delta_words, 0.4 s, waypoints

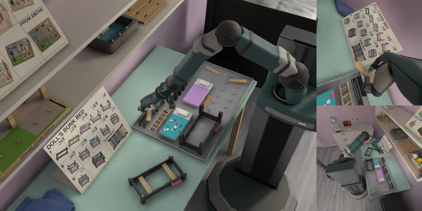R -58 1346 1146, -1 99 14, -100 0 -4, 9, tips 18 30 107, 18 62 108, 7 45 63. Base. Camera 1508, -1 75 66, 100 1 0

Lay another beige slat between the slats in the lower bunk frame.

R right 21 down 47 near 150 tipaway 3 ccw 19 tipright 1 close 9t500504498i501493497m500500500 B501500499
